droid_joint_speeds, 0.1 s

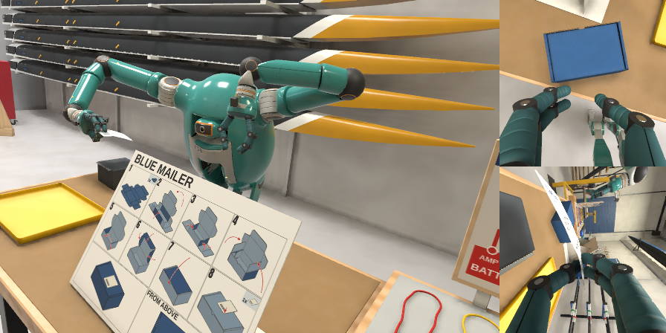R joints 92 107 -100 114 28 52 47, 451 -247 194, 33 94 -8, 3 8 100, 0, tips 0 -8 145, 12 5 146, -12 7 146. L joints 127 95 -79 137 -82 84 -19, 417 243 229, 34 1 -94, 0 -100 -1, 35, tips 0 26 145, 12 -25 147, -12 -25 147. Torso joints 400. Base. Camera 1277 654 465, -88 -36 -29, -41 91 10

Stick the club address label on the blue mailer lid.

[0.00, 0.01, 0.01, 0.01, 0.00, -0.01, 0.01, 1.00, 0.000, 0.000, 0.000, 0.000, 0.000, 0.000, 0.000, 0.000, 0.000, 0.00, 0.01, 0.00, 0.01, 0.00, 0.00, 0.00, 0.72, 0.000, 0.000, 0.000, 0.000, 0.000, 0.000, 0.000, 0.000, 0.000, 0.000, 0.000, 0.000, 0.00]
